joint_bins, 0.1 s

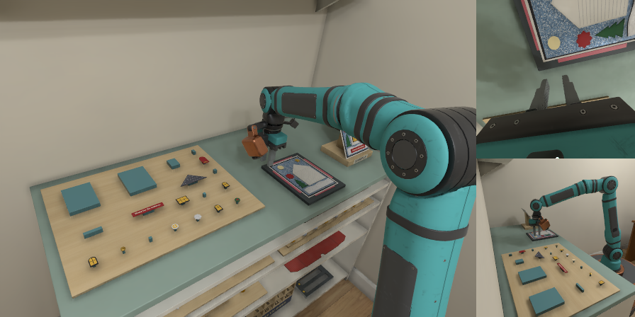R joints 41 11 99 0 70 -109, 579 -453 845, -1 0 -100, -92 38 0, 27. Camera 247 365 1417, 40 -73 -55, -85 -52 8

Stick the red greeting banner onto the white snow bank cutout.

121 126 130 128 127 135 63
